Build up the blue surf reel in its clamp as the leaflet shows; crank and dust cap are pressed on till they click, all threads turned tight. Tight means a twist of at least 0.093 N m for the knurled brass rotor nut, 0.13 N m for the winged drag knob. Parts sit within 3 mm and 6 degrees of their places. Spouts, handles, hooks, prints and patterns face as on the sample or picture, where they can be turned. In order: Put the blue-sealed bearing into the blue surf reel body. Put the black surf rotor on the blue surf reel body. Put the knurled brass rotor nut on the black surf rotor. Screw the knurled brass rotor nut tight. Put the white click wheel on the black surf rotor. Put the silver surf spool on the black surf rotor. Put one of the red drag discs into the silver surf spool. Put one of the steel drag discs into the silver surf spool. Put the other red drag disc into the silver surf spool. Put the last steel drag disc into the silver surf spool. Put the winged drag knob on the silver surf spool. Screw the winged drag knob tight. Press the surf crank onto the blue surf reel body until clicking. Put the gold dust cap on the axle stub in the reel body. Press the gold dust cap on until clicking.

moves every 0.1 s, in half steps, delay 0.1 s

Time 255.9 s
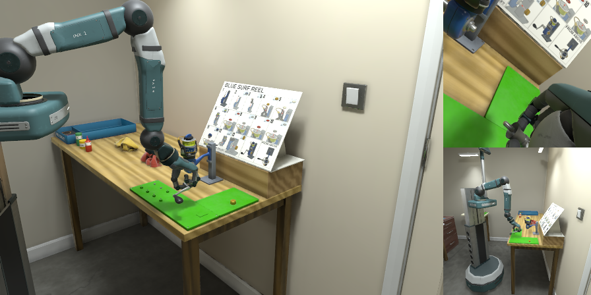C517 R472631529502600497588500548005t518533606i519560608m506545563e442490511

R483492520475454487500
R482492522475454487500
R480494521475454487500
R480494521478454486500
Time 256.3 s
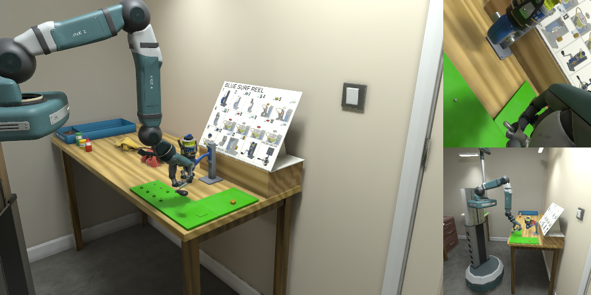C517 R469629532514597481568504573005t518533606i519560608m506545563e439488515

R479494523478454486500
R479492523478452486500
R477494524478452486500
R477494524479454485500
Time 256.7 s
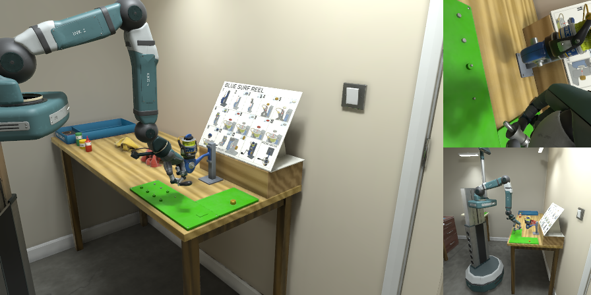C517 R466628536530592474544511589005t518533606i519560608m506545563e436486520

R475496523479454485500
R475496523479452485500
R472496524479452485500
R470496523479454485500
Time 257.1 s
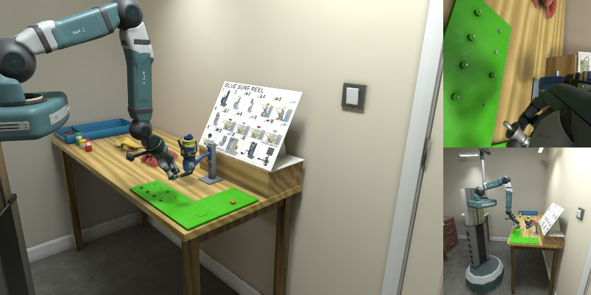C517 R461626541552581474509525596004t518533606i519560608m506545563e432486525

R469498520481454484500
R471498521482452482500
R469498522480452481500
R469498522480452483500
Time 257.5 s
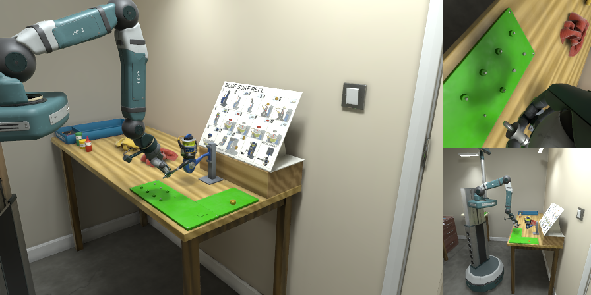C517 R456625546569571483481540590004t518533606i519560608m506545563e427486530

R470500523482454482500
R472500524482454482500
R471502526483452480500
R472502528483452480500
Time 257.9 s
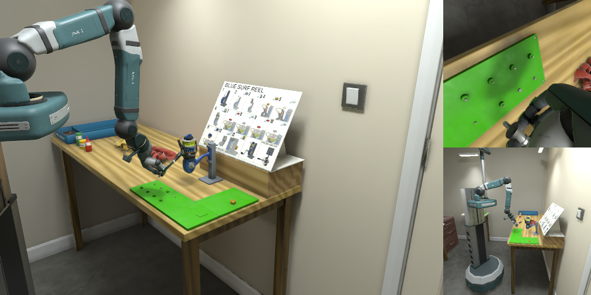C517 R450625552581559501459556572004t518533606i519560608m506545563e423487535

R473502531483452480500
R476502535483454480500
R477504537484452478500
R478506538486452479500
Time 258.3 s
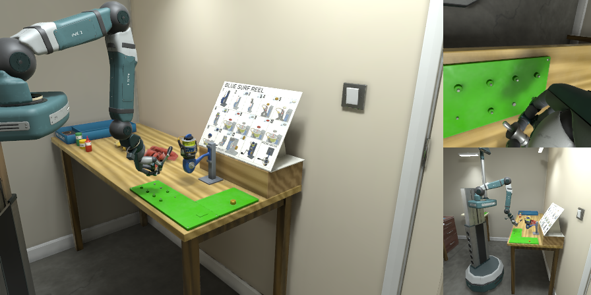C517 R444625559585548523447571547004t518533606i519560608m506545563e418489540

R478506538486454479500
R478506538485454477500
R478506538485452477500
R483506538485454477500
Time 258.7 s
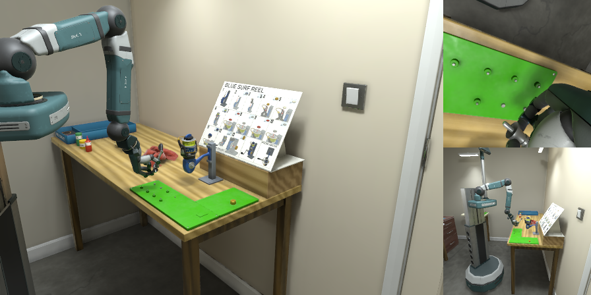C517 R440626568579538547448583520004t518533606i519560608m506545563e414491544

R490506542485454477500
R502506548486456475500
R525506553488468480500
R546504555492478485500
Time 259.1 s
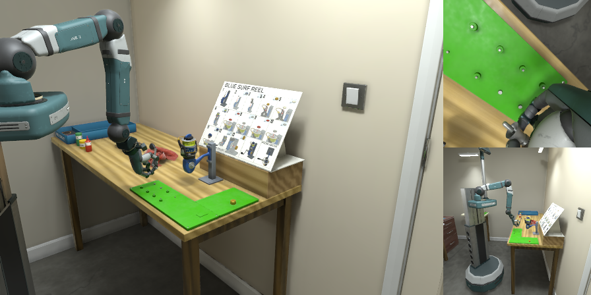C517 R438627578566532568462592494004t518533606i519560608m506545563e411494547

R559502552494490490500
R564500546496498494500
R564500542
R559500539499502497500
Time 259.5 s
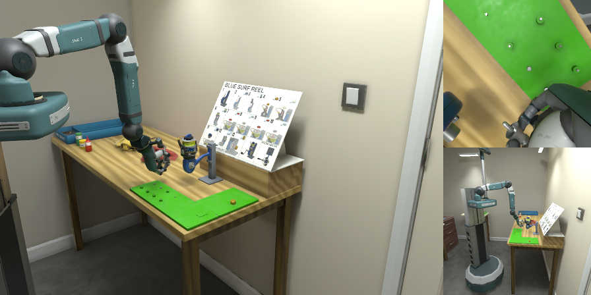C517 R449627590562530573471595486004t518533606i519560608m506545563e414497546

R543500531
R528498521
R513498509
hold
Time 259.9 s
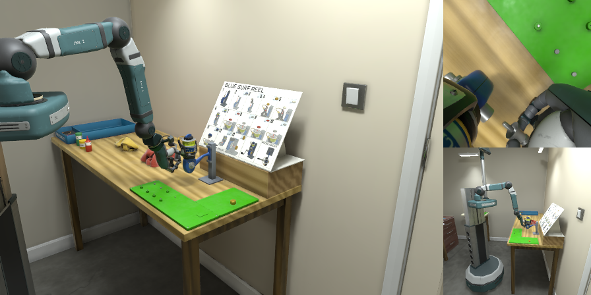C517 R458627597563529572472595486004t518533606i519560608m506545563e416499545

R500500500500500500500
hold
R500498500
R505498496499502502500
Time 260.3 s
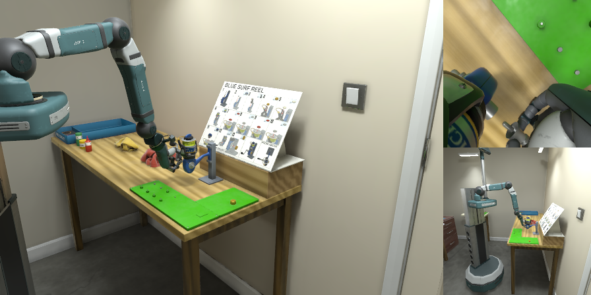C517 R459627597563530572472595486004t518533606i519560608m506545563e417500545

R508498493
R510498489500502500500
R511496488500504500500
R511498488
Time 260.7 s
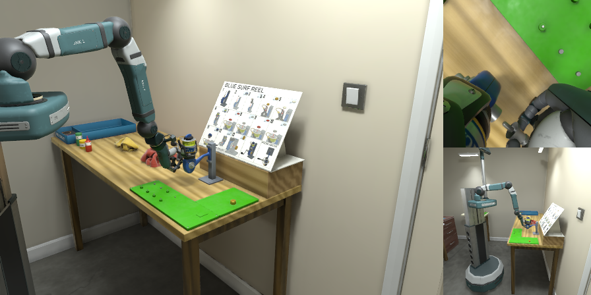C517 R460627596564530571471595485004t518533606i519560608m506545563e417499544

R511500488500504500500
R511500488
R510500489500502500500
R507500490500502500500
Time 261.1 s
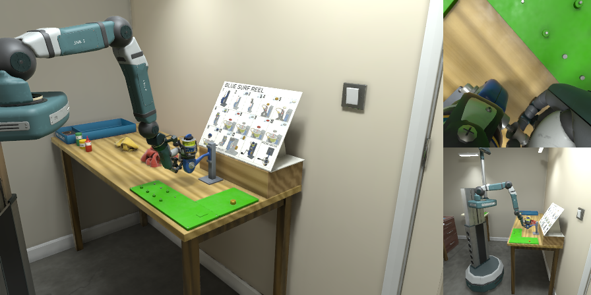C517 R463627593566530569471595486004t518533606i519560608m506545563e419499543

R506500492500502500500
hold
hold
hold
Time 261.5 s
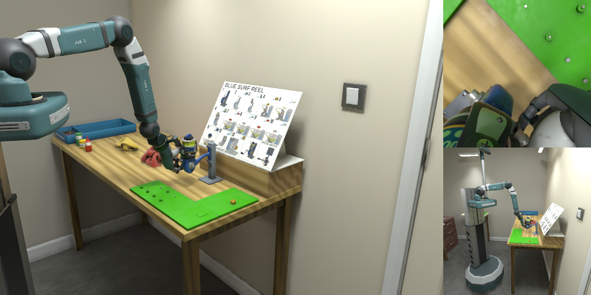C517 R464627592566530568471595487004t518533606i519560608m506545563e420499542

Rt500502499i500497498
Rt499500500i500499500
Rt500498500i500502500
hold
R501500498
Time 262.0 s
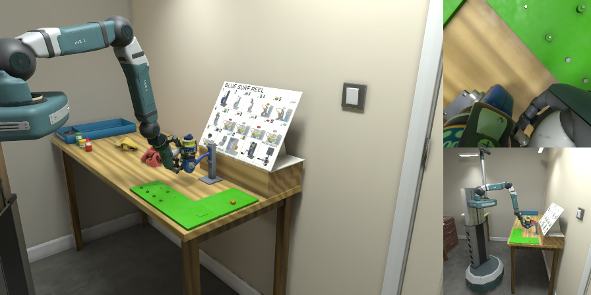C517 R464627591566530568471595487007t517532606i518561608m506545563e420499542

R500498496
R498498495
R500500496
R502502496
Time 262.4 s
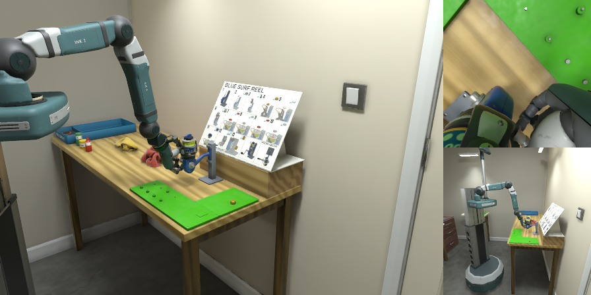C517 R464627591567530568471595486008t517531606i518562608m506545563e420498542

R503504499
R502506501
R504504502
R504504502500502500500
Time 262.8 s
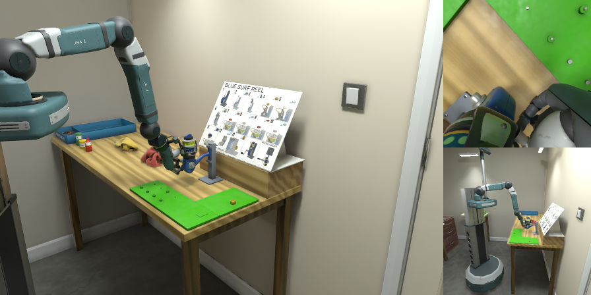C517 R465627591567530568471595486008t517530607i518562608m506545563e420499542

R502502501t501501499
R502498501
R502494501500500500500t500501498
R500494500t500501498
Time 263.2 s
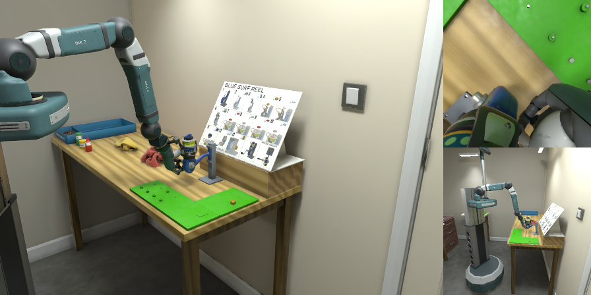C517 R466628591567531568470595487008t518530606i518562608m506545563e420500542

R500494500
R498494499
R498494499t500500501
R496498498
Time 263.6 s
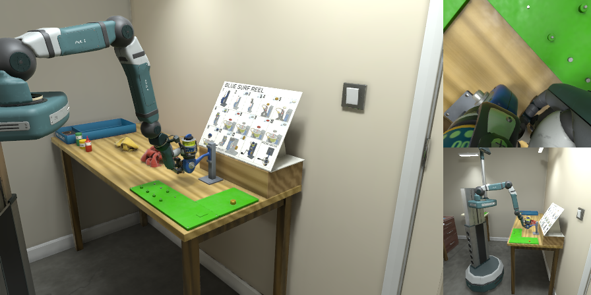C517 R465627591567531568470595487008t518531605i518563608m506545563e420499542

Ri500498499
hold
Ri500497499
hold
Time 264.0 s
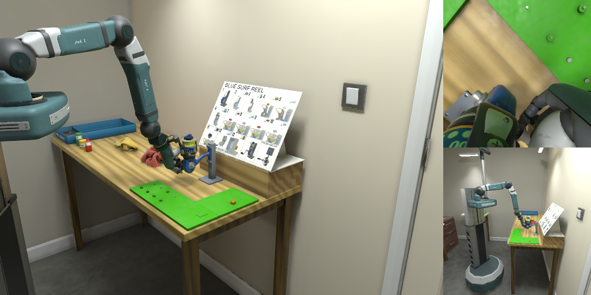C517 R465627591567530568470595487008t518531606i518563608m506545563e420498542

hold
hold
Rt500501500i501497499
R501498498
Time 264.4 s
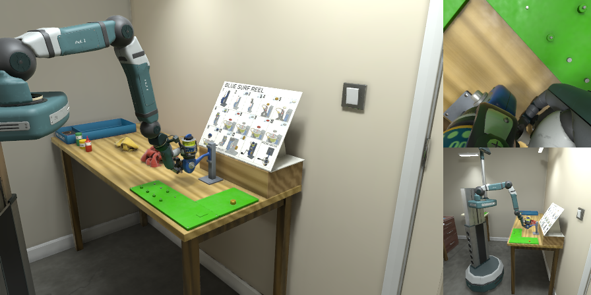C517 R465627591567530568470595487008t518531606i518562608m506545563e420498542

hold
R499498497
Ri501497498
R497498496
